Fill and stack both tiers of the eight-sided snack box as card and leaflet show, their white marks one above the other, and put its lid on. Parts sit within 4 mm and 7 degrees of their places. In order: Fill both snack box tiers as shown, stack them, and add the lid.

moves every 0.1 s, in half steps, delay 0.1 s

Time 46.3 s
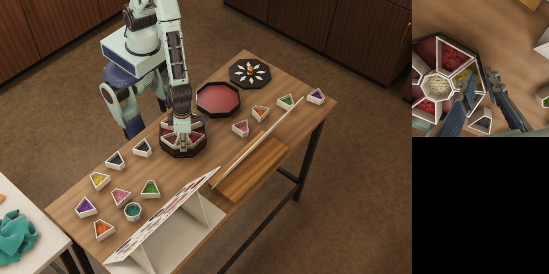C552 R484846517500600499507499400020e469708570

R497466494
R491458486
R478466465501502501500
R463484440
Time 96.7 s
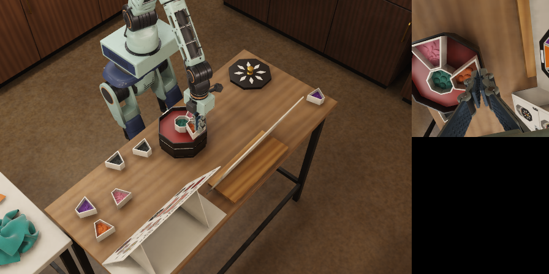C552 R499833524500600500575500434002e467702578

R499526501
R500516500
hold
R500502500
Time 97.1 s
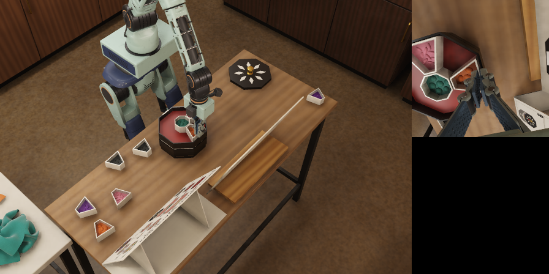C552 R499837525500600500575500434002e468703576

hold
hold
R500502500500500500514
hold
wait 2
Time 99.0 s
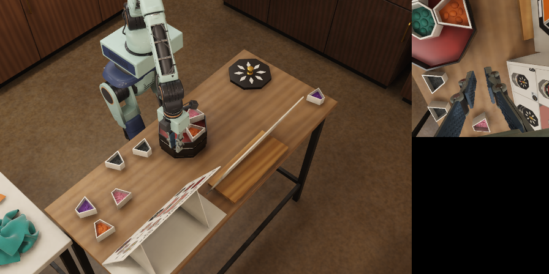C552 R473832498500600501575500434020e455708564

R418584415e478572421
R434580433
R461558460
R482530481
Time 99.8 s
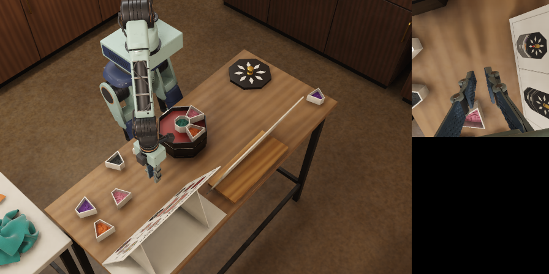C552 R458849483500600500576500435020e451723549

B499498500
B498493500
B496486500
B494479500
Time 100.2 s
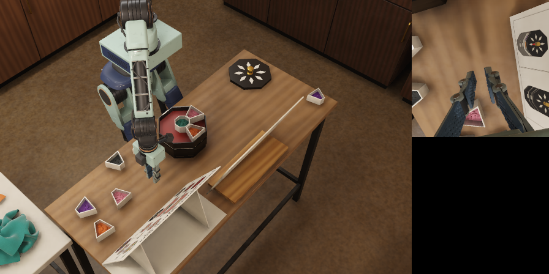C552 R456849482500600500576500435020e448723548

B493473500
B492470500
B491468501
B490467501
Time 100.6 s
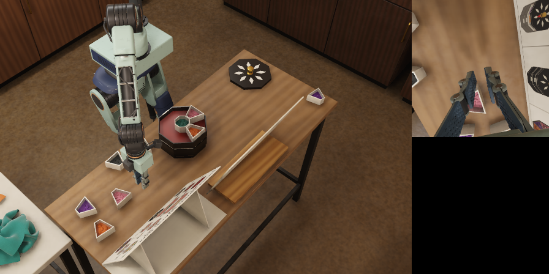C552 R445849474500600500576500435020e437723541

B491468500
B492472500
B493477500
B495483500
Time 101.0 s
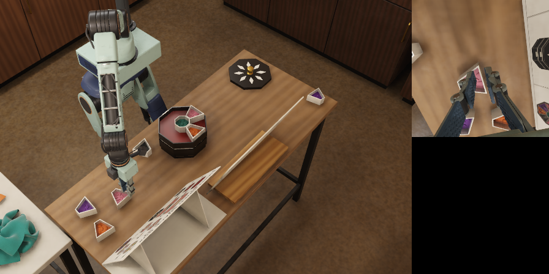C552 R434849467500600500576500435020e426723534

B498490500
hold
R501500501
hold
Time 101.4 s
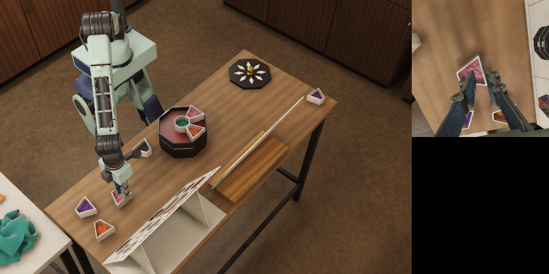C552 R432849466500600500576500435020e424723532

hold
hold
R500510497
R498522493
R500532492
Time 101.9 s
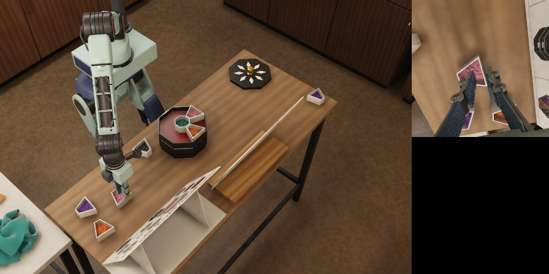C552 R432850466500600500576500435020e424724531

R500532494
R500524497
R499514499500500500480
R500506500
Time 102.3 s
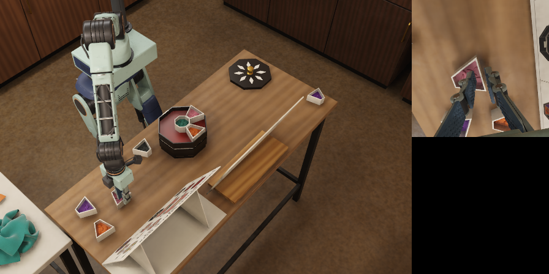C552 R432856464500600500576500435020e424728529

hold
hold
hold
hold
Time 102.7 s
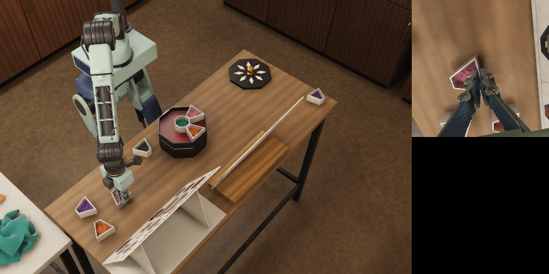C552 R432857464500600501576500435002e424728529

R500498500
R502484504500502500500
R506464511500508500500
R519434529500524500500
R534408551500544500500
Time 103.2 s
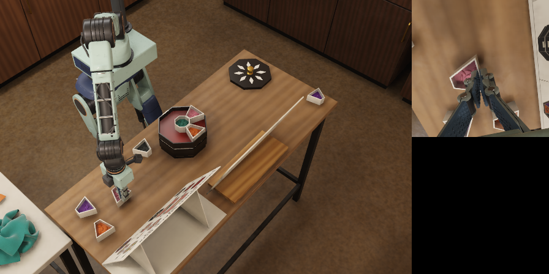C552 R433851466501600500573500431002e425722533

R552396579500564503500
R564398601503580503500
R571420614503588503500
R571448617504588501500
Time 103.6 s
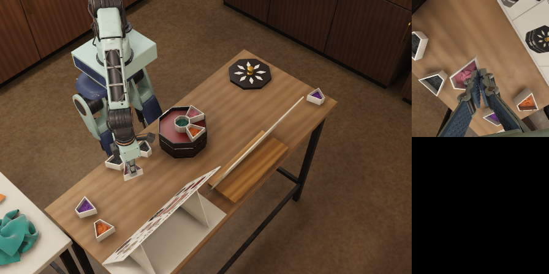C552 R445830485500600499530499405002e434704555

R573476615504588501500
R574492617503590500500
R570498610501586501500
R562498600501578501500
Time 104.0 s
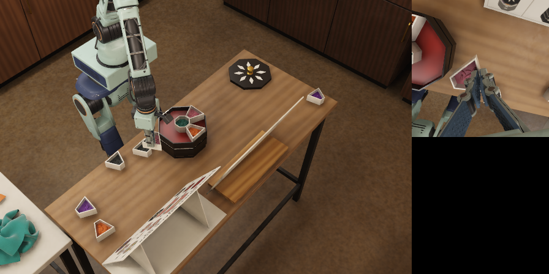C552 R461825509501600499465500406002e439696573

R543500568503556500500
R522500538503532500500
R507500513503514500500
hold
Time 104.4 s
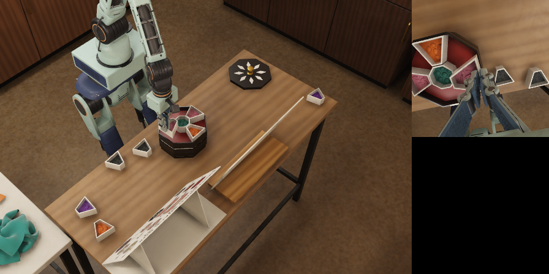C552 R469825522500600500434500425002e441695579

hold
R500500500
hold
R501506501499500499500
R500512503497500497500
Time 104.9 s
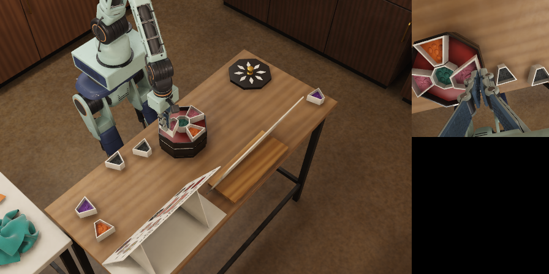C552 R469826522500600500434500425002e441695578

R500524503497500497500
R500532500
R500538500499500499500
R500536500
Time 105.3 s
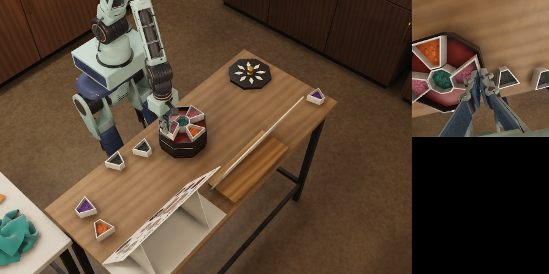C552 R469832523502600499434500425002e443696576

R499528501
R500516500
R500508500
hold
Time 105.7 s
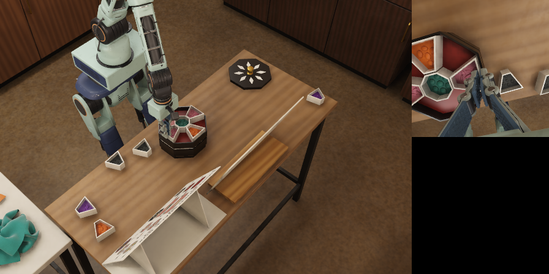C552 R469837523502600498434500425002e445698573

hold
R500500500500500500514
hold
hold
hold
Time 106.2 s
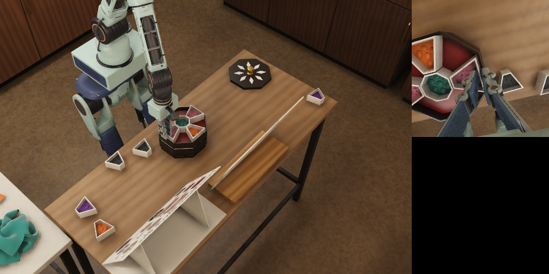C552 R469837523502600499434500425020e445698573

R500492500
R500478500
R496466493500498500500
R490460482500494500500
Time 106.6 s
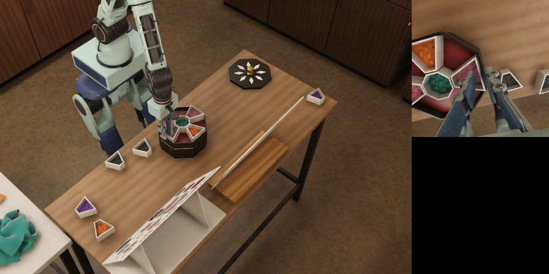C552 R469834523502600498434500425020e443696575

R479466458500486500500e489496500
R464484433500476500500
R451498407500464500500
R440502391500454500500
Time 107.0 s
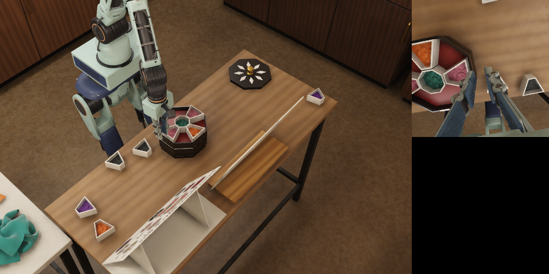C552 R463828512502600498445500417020e441698570

R436502384500448500500
R436502382500444500500
R437502383500442500500
R437502383499442501500
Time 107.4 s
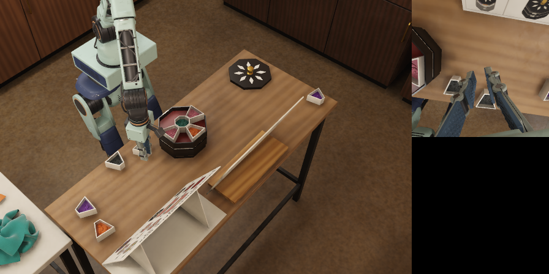C552 R449828487502600500481501402020e435706552

R436502382497442500500
R437504383497442500500
R434516383497442500500
R437538383497442500500
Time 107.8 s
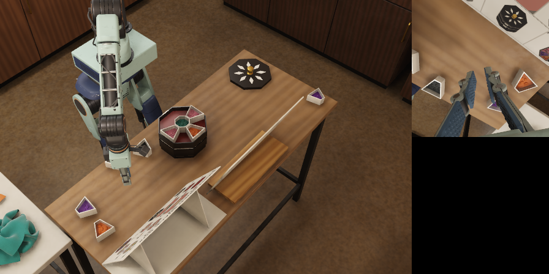C552 R435829461501600501525501403020e427720535

R437564386497448500500
R443586394497458500500
R455582416496470499500
R476558450496484499500
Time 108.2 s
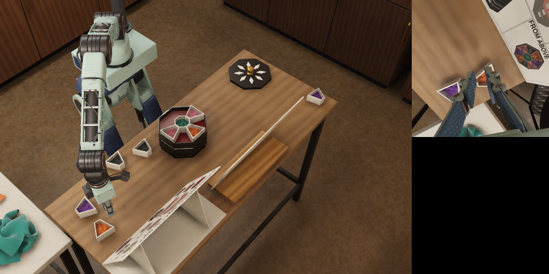C552 R421843438500600502557502418020e418748518

R492528476
R500510492497498500500
R501502496
hold
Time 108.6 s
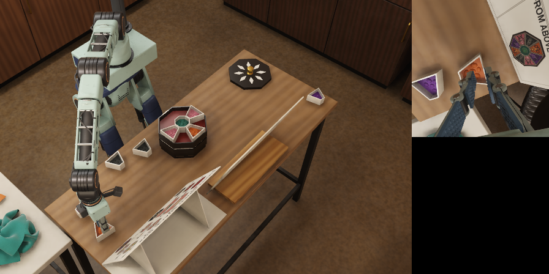C552 R418849433501600501562500421020e417754516

hold
R503510497
R504522493
R504532493
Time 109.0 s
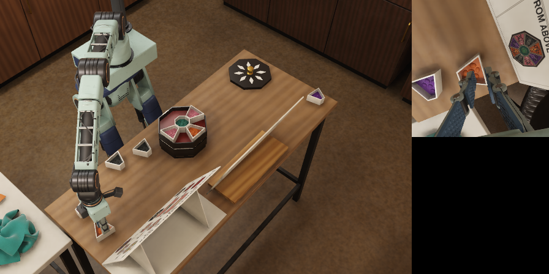C552 R419851432500600501562500421020e417756516

R503532494
R500524497
R500514500499500501480
R500506500
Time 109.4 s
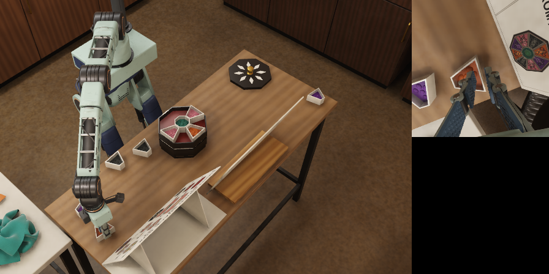C552 R419856432500600501562500421018e418760515

hold
hold
hold
hold
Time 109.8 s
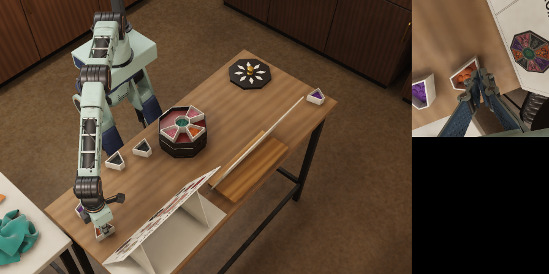C552 R419857432500600500562500421002e418760515

R500496500
R500484503500502500500
R505464510500508500500
R514434535500526500500e518412525
R524406562500546500500e530370547
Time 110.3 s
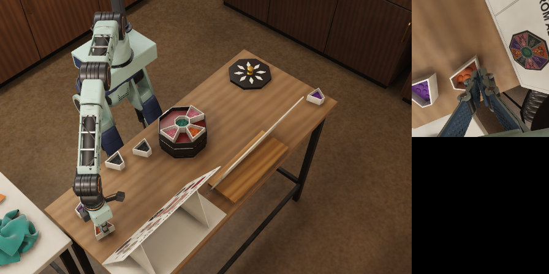C552 R420851433500600500558500418002e419750518

R537390592501566501500
R544394616504580501500
R548422627504586501500
R550450630504590501500
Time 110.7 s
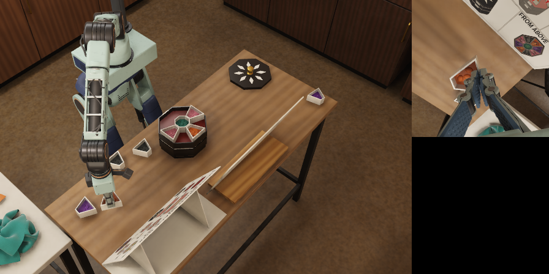C552 R428830454501600498510498400002e428718537

R551478630504592501500
R551492630504590501500
R551498630504590501500
R552498631504590501500
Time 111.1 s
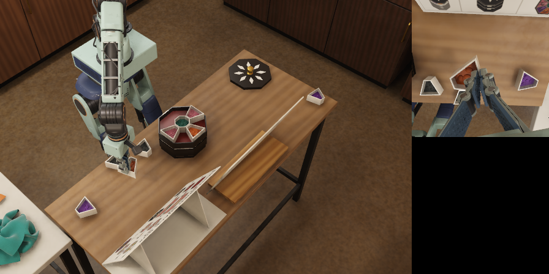C552 R439825482500600499445499417002e436703557

R552500629504588501500
R549500629501588501500
R551498630501590501500
R549498629503590500500
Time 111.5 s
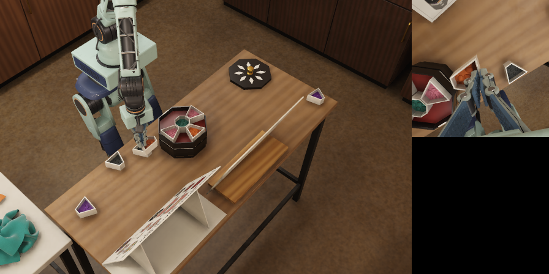C552 R451825510500600499405500469002e439695577

R549498626503588500500
R547498622503586500500
R546498618503584500500
R541498608501580501500
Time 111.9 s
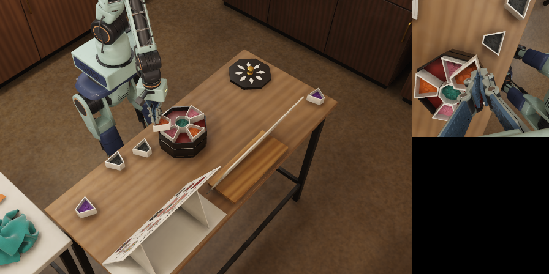C552 R462825538500600499406501533002e434690592

R531498578501560501500
R517500543503534500500
R509500517503516497500
R504500504501506499500
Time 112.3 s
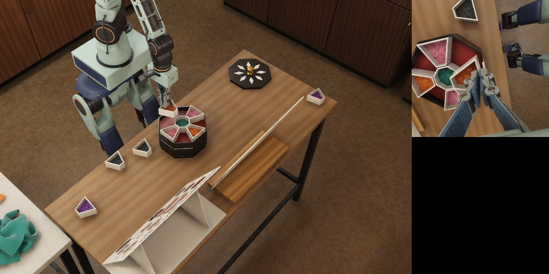C552 R467825552500600500424500565002e430689596

R500498500
hold
R499500499
R500506500497498500500
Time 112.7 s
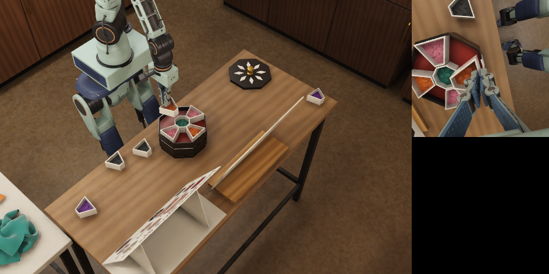C552 R468825553500600500425500566002e430689596

R500512503494498500500
R499524501
R499534501497500500500
R500538500
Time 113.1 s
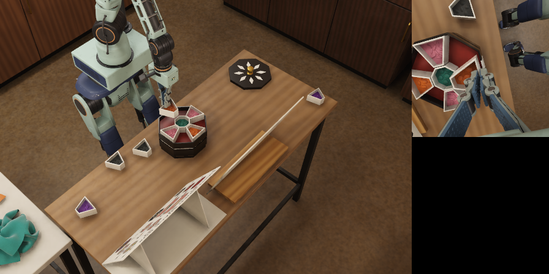C552 R467829553500600498425501566002e435690595

R499538501499500499500
R499530501
R500518500e525508496
R500508500e516504501
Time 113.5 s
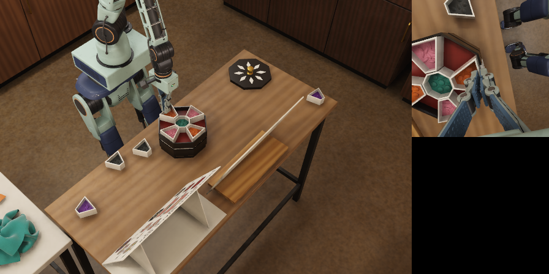C552 R467837553501600497425502566002e442692593

Re503502500
hold
hold
R500500500500500500514
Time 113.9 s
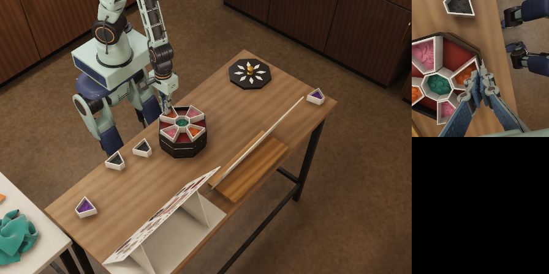C552 R467837553501600497425503566002e442692593

hold
hold
hold
hold
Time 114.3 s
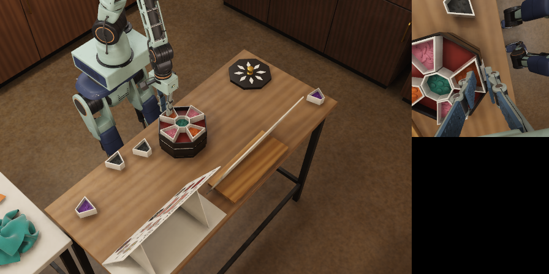C552 R467837553501600497425503566020e442692593

R501490499
R500478497
R494472495
R485476486
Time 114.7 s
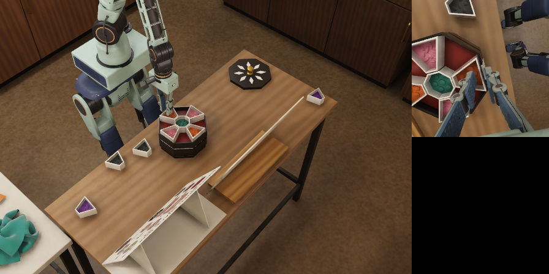C552 R467834553501600497425503566020e438691595

R467486471501498501500
R448498453
R430518437503496500500
R419540423504496501500
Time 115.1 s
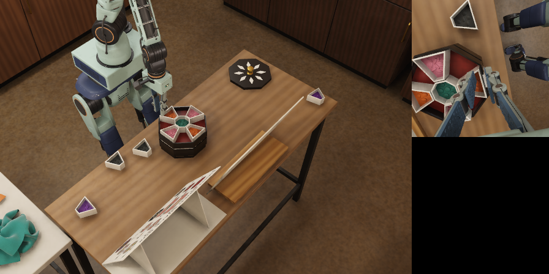C552 R458832545501600498424502565020e436691590

R420560425503496503500
R426574433501496501500
R448562456
R471538475
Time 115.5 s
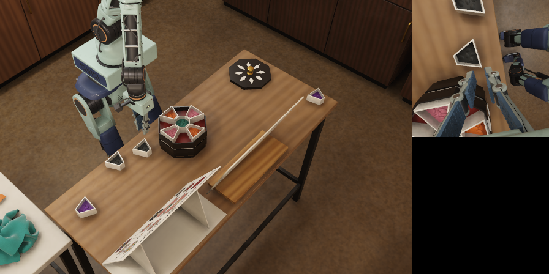C552 R442845530500600501422500563020e443699569

R490516490
hold
hold
hold
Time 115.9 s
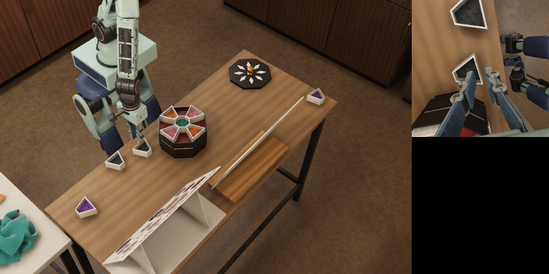C552 R439849528500600500422500562020e443700566

R503510497
R507522496
R507532496
R504534498
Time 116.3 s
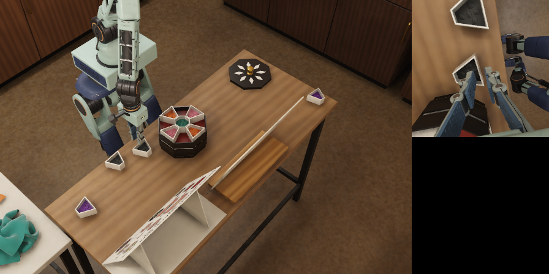C552 R440852527500600500422500562020e445703562

R501526499
R500516500500500500480
R500506500
hold
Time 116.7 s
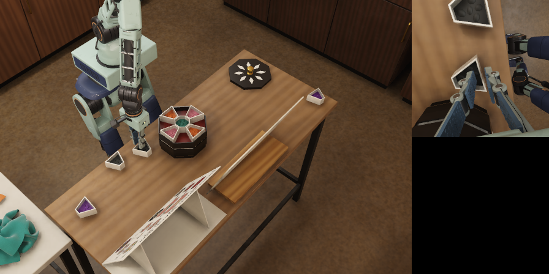C552 R441857527500600500422499562016e445705558

hold
R500498500
R500486500
R500468500
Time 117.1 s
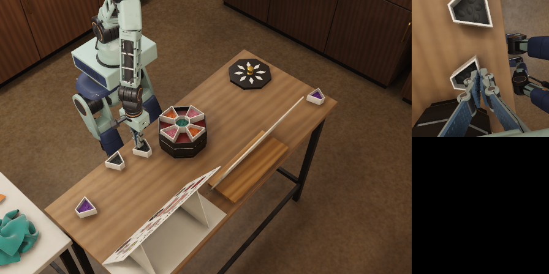C552 R441856527500600500422500562002e445705560

R500438500
R503414500500498500500
R510398504500490500500
R521396509500480500500
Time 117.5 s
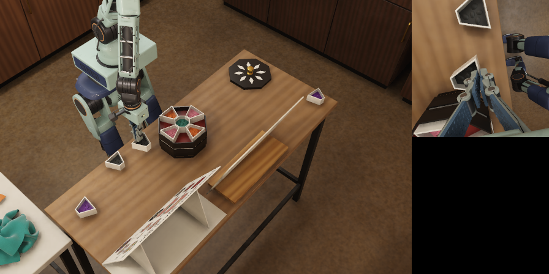C552 R441841527500600500421500561002e440695576

R543408521501458501500
R563430532501438501500
R577460537501426501500
R579486539500424500500
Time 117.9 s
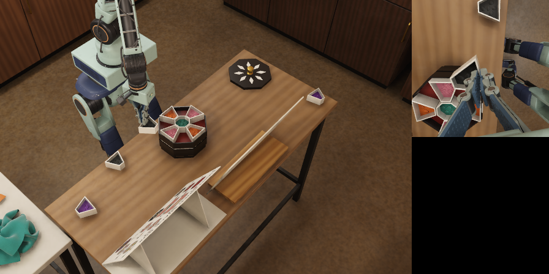C552 R452823532500600500405500530002e431690589

R557508527501444499500
R533518515501470499500
R513514504501488499500
hold
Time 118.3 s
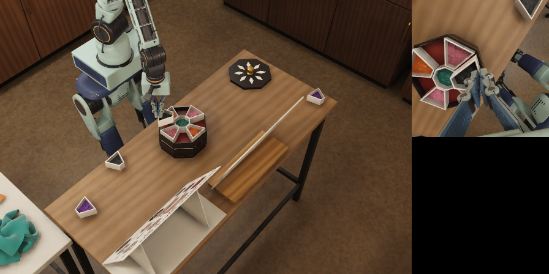C552 R462825537499600500400499495002e435691589

hold
R499506501500498500500
R499514501
R497524500
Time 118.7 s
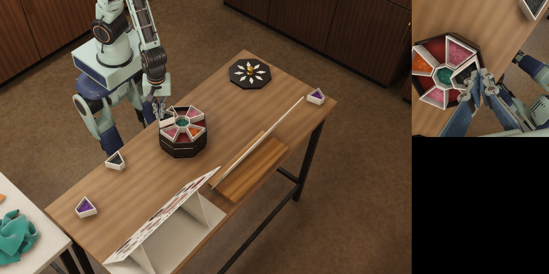C552 R462826537500600500400500493002e436691588

R499532499
R500536500
R499536501
R499526501
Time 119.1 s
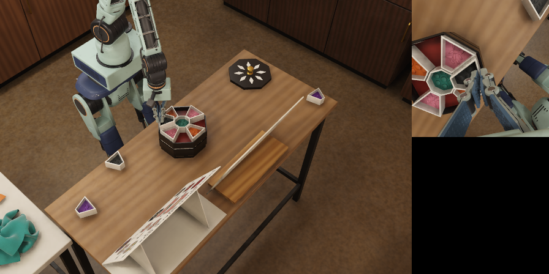C552 R462833537499600500400499493002e442693584

R500516500
R500506500
hold
hold
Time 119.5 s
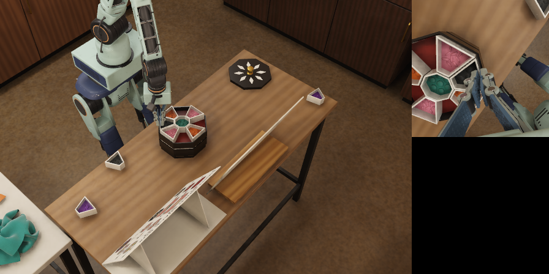C552 R462836537500600500400500493002e443694582

R500500500500500500514
hold
hold
hold
